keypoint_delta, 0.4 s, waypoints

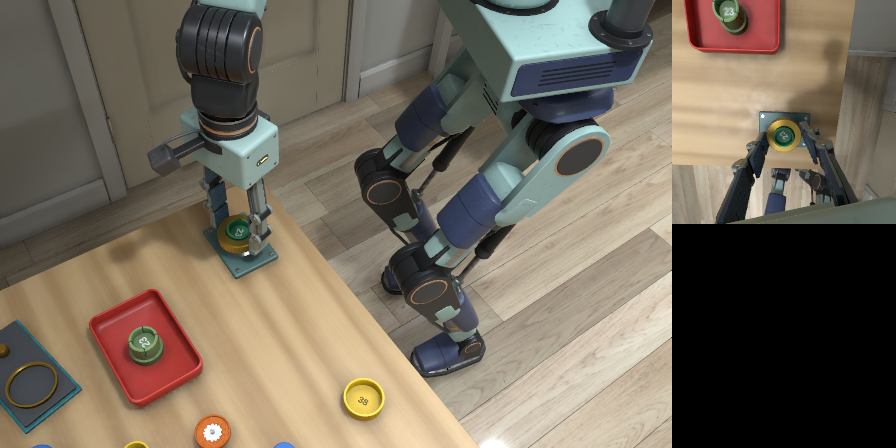R -91 677 542, 0 100 0, -79 0 61, 54. Base. Camera 722, 4 78 63, 100 -5 0

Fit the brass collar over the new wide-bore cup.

R500508500492500506508500494 B500500500
